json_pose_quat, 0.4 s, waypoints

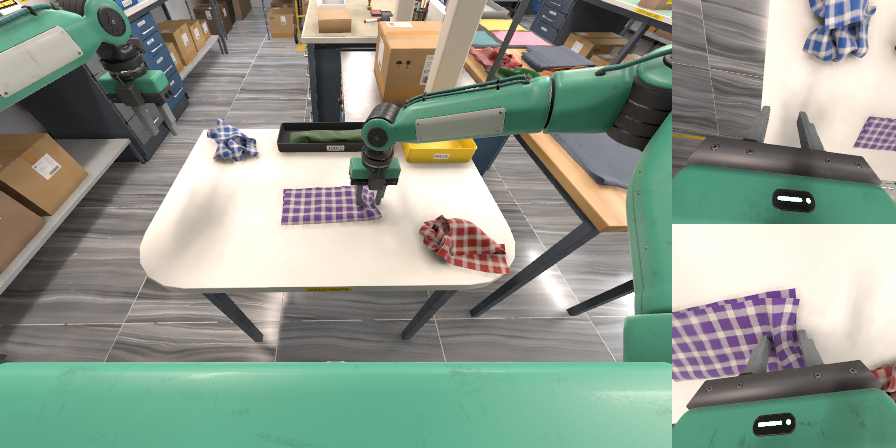R 578 -85 13, 0 4 -100, 6 -100 -4, 42. L 671 414 161, 0 0 -100, 0 -100 0, 41. Base. Head 0 52. Camera 130 1 488, 61 0 -79, 0 -100 0
{"right": {"position": [0.578, -0.085, 0.013], "rotation": [0.019, -0.999, -0.031, 0.000], "gripper": 0.042}, "left": {"position": [0.671, 0.414, 0.161], "rotation": [0.001, -1.000, 0.001, -0.002], "gripper": 0.041}, "base": [0.000, 0.000, 0.000], "head": [-0.001, 0.908]}

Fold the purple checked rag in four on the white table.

{"right": {"position": [0.578, -0.079, 0.009], "rotation": [0.018, -0.999, -0.031, 0.001], "gripper": 0.032}, "left": {"position": [0.672, 0.415, 0.160]}}
